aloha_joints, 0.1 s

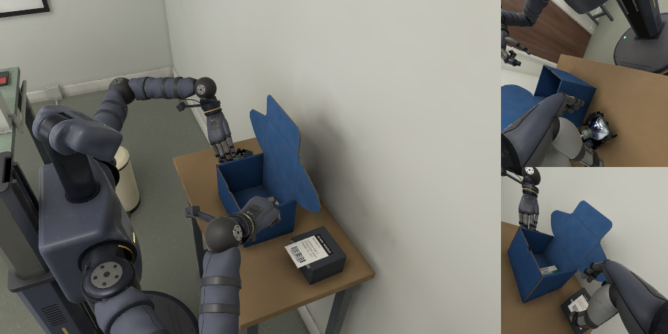R joints 90 74 -57 136 -95 62 -147, 432 -174 997, 31 21 -93, 75 54 37, 65, tips 15 6 125, 24 86 125, 7 87 125, -10 40 66, -21 39 59. L joints 106 68 -94 106 121 -74 -80, 484 263 887, 38 3 -93, 33 93 16, 96, tips 15 12 123, 21 -106 124, 4 -106 125, -12 -106 122, -28 -103 103. Torso joints 501. Base. Camera 170 -749 1738, 28 70 -66, 93 -38 0
[1.852, 1.190, -1.640, 1.853, 2.106, -1.285, -1.405, 1.00, 0.015, 0.012, 0.123, 0.021, -0.106, 0.124, 0.004, -0.106, 0.125, -0.012, -0.106, 0.122, -0.028, -0.103, 0.103, 1.574, 1.296, -0.987, 2.376, -1.659, 1.075, -2.564, 0.68, 0.015, 0.006, 0.125, 0.024, 0.086, 0.125, 0.007, 0.087, 0.125, -0.010, 0.040, 0.066, -0.021, 0.039, 0.059, 0.501, 0.000, 0.000, 0.000]

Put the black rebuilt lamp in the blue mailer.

[1.839, 1.184, -1.644, 1.851, 2.097, -1.269, -1.405, 1.00, 0.015, 0.011, 0.123, 0.021, -0.104, 0.124, 0.004, -0.105, 0.125, -0.012, -0.105, 0.122, -0.028, -0.103, 0.102, 1.574, 1.296, -0.988, 2.375, -1.659, 1.075, -2.564, 0.68, 0.015, 0.007, 0.125, 0.024, 0.086, 0.125, 0.007, 0.087, 0.125, -0.010, 0.040, 0.066, -0.022, 0.039, 0.058, 0.501, 0.000, 0.000, 0.000]
